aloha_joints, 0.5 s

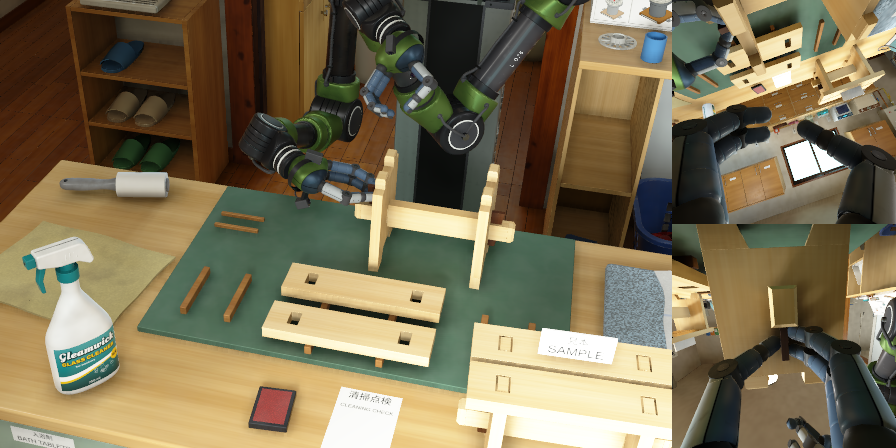R joints 12 0 115 70 -72 -160, 494 -73 136, -7 97 -23, -100 -8 -3, 6, tips 0 -12 145, 12 12 147, -12 11 147. L joints -57 29 122 -93 -108 -106, 491 -31 303, 76 14 -64, 16 91 38, 25, tips 0 22 129, 12 -20 130, -12 -21 130. Torso joints 559. Base. Camera 1877 193 1058, -79 -19 -58, -24 97 2
[-0.987, 0.499, 2.130, -1.629, -1.885, -1.851, 0.20, 0.000, 0.022, 0.129, 0.012, -0.020, 0.130, -0.012, -0.021, 0.130, 0.202, 0.001, 2.011, 1.223, -1.257, -2.786, 0.05, 0.000, -0.012, 0.145, 0.012, 0.012, 0.147, -0.012, 0.011, 0.147, 0.559, 0.000, 0.000, 0.000]

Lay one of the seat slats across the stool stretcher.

[-0.987, 0.499, 2.130, -1.629, -1.886, -1.851, 0.20, 0.000, 0.022, 0.129, 0.012, -0.020, 0.130, -0.012, -0.021, 0.131, 0.215, 0.004, 2.009, 1.229, -1.269, -2.789, 0.11, 0.000, -0.016, 0.145, 0.012, 0.016, 0.146, -0.012, 0.015, 0.146, 0.559, 0.000, 0.000, 0.000]
